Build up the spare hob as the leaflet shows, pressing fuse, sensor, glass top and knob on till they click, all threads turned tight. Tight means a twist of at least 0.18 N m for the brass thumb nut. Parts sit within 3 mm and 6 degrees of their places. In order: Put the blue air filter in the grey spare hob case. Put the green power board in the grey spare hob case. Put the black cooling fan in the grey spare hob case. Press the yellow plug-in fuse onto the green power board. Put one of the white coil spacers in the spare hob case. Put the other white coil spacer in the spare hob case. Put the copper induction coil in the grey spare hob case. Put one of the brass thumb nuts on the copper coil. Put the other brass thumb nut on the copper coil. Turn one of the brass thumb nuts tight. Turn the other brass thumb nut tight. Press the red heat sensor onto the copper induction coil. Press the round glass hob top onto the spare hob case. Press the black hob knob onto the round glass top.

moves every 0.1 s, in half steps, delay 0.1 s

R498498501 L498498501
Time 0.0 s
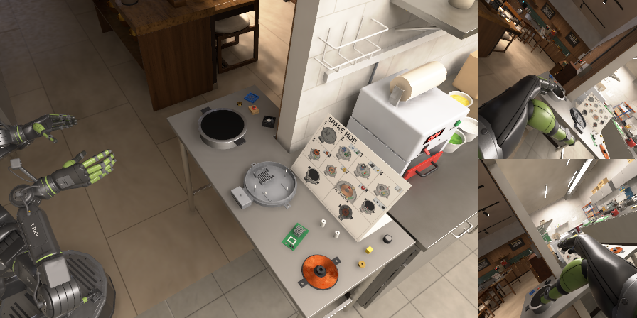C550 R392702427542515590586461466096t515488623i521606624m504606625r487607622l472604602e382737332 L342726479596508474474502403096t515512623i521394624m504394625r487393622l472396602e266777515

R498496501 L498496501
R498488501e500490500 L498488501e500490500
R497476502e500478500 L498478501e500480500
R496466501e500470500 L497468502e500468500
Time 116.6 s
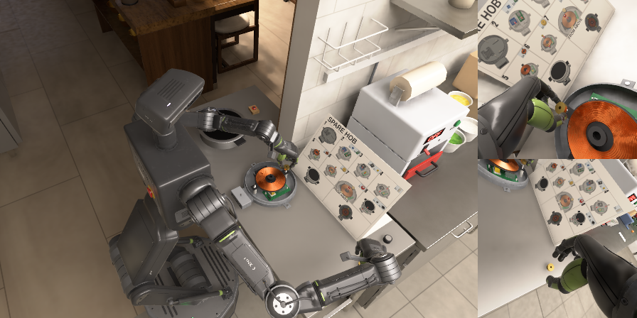C550 R603770372500600500524500597038t515520625i524574625m507573625r490540566l479539560e530735329 L554780481501600500400501498010t515471624i515437626m507455563r489457556l478459551e468755523

L500502503499500498500
L500504503
L498504501
L497506500
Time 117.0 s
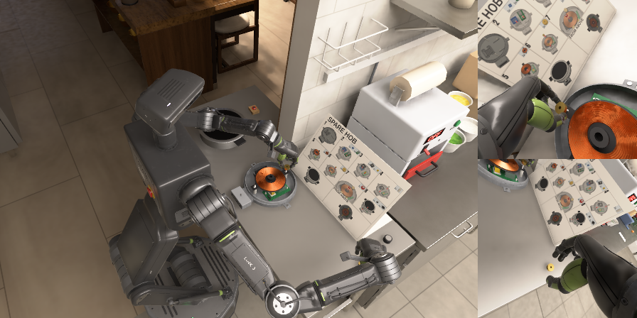C550 R603770372500600500524500597038t515520625i524574625m507573625r490540566l479539560e530735329 L555781482502600499400502498010t515471624i515437626m507455563r489457556l478459551e468755523

L497508500
L497508500
L497508500
L496508501
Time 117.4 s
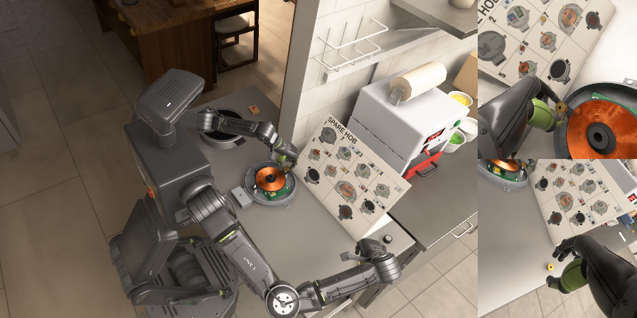C550 R603770372500600500524500597038t515520625i524574625m507573625r490540566l479539560e530735329 L555783482502600499400502498010t515471624i515437626m507455563r489457556l478459551e467756522

L496508501
L498504501
L498502501
hold
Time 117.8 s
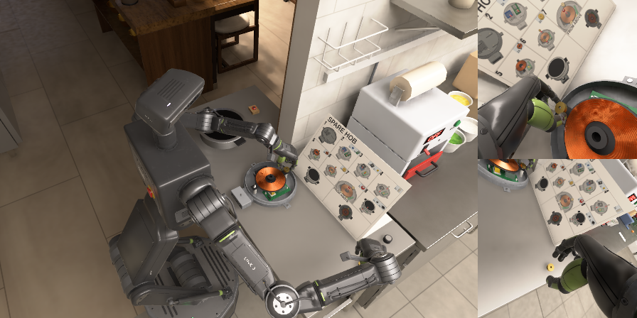C550 R603770372500600500524500597038t515520625i524574625m507573625r490540566l479539560e530735329 L555784482502600499400502498010t515471624i515437625m507455563r489457556l478459551e467757522

hold
L498502501
L497504500
L496506501
hold
L497506502498500501500
hold
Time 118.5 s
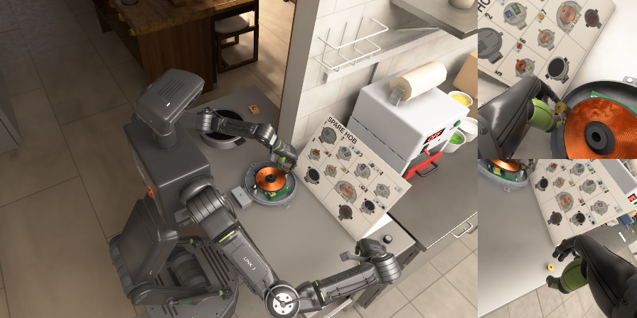C550 R603770372500600500524500597038t515520625i524574625m507573625r490540566l479539560e530735329 L555785482502600499400502499010t515471624i515437625m507455563r489457556l478459551e467757522

L498498501500500500500
hold
hold
hold
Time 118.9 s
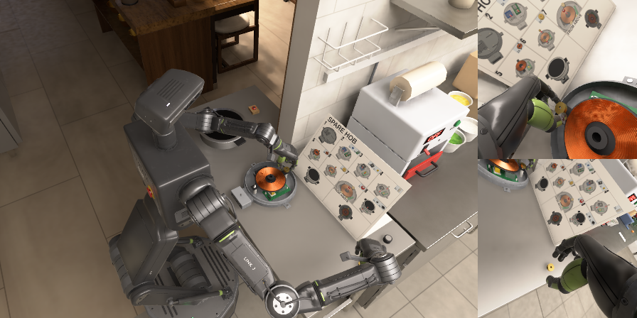C550 R603770372500600500524500597038t515520625i524574625m507573625r490540566l479539560e530735329 L555784482502600499400502499011t515472624i515437625m507455563r489457556l478459551e467757522

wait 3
L496500501500516500500t500487497i502512496
L496500501500538500500i502513496
L498500501500554500500t500487497
L497500502502558499500
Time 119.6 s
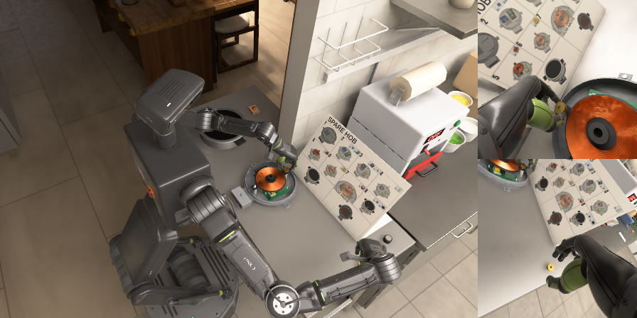C550 R603770372500600500524500597038t515520625i524574625m507573625r490540566l479539560e530735329 L555785482501600499401502516010t515471624i515437625m507455563r489457556l478459551e466754525

L497500502500558497500
L497502502500560497500
L497500502502560499500
L497500502500558500500
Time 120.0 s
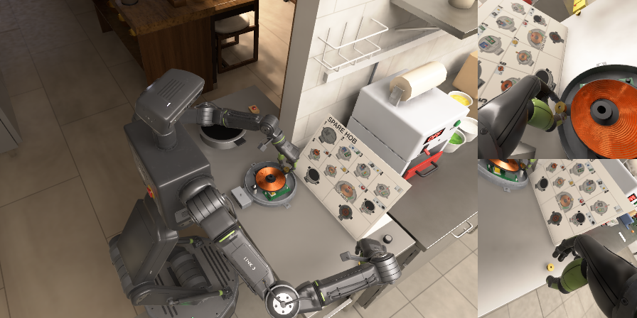C550 R603770372500600500524500597038t515520625i524574625m507573625r490540566l479539560e530735329 L555785482502600499418502557009t515470624i515436625m507455563r489457556l478459551e468750528

L497500502500544500500
hold
L497500502500506500500
hold
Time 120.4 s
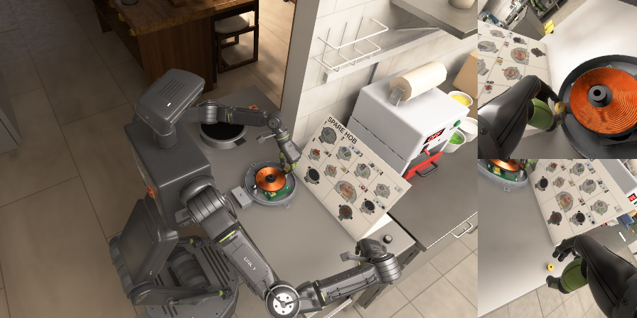C550 R603770372500600500524500597038t515520625i524574625m507573625r490540566l479539560e530735329 L555784482502600499434502575009t515470624i515436625m507455563r489457556l478459551e470748527

hold
R500500503
R512510509
R526524518
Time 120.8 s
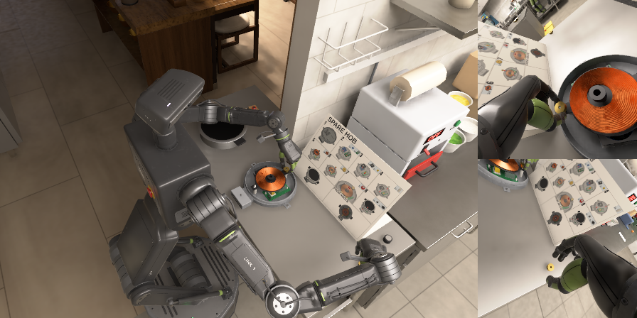C550 R603771372500600500524500597038t515520625i524574625m507573625r490540566l479539560e531736330 L555784482502600498434502575009t515470624i515436625m507455563r489457556l478459551e470748527

R535538524
R535550524
R531554522
R525550516
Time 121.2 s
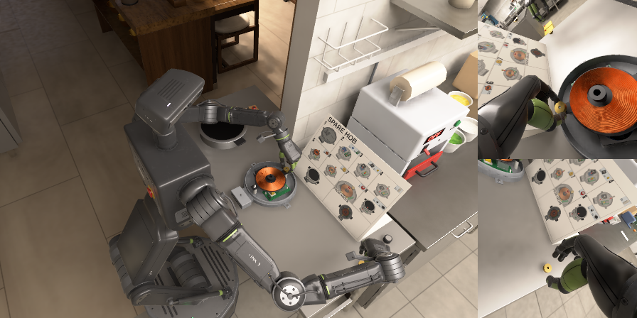C550 R611780377499600500524500597038t515520625i524574625m507573625r490540566l479539560e537741340 L555785482501600498434502575009t516470624i515436625m507455563r489457556l478459551e470748527

R517542512
R510534510
R504520505
hold
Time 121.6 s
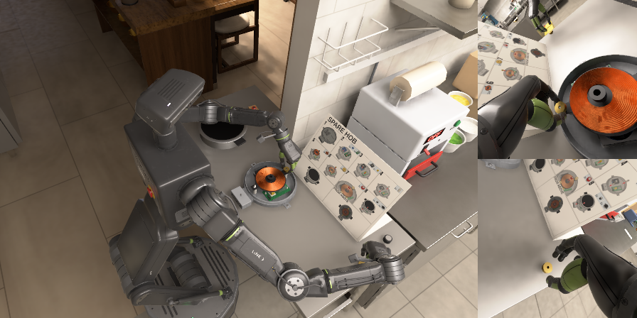C550 R615790379500600500524500597038t515520625i524574625m507573625r490540566l479539560e539743345 L555784482502600498434502575009t516470624i515436625m507455563r489457556l478459551e470748527

hold
R497496502
hold
R497496502500498500500t499497501i499504502m499496498
Rt500487501i497515502m498483487
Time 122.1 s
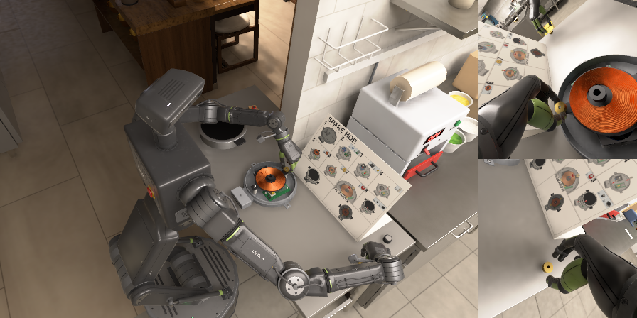C550 R615790379500600500524500597039t515520625i524574625m507573625r490540566l479539560e539743345 L555784482502600498434502575009t516470624i515436625m507455563r489457556l478459551e470748527

Rt500476500i494525500m499471467 Lt499489497i503515496
Rt500473498i493525497m500477459
R497498500t500480497i494516496m501489466
Ri497507498m501498485
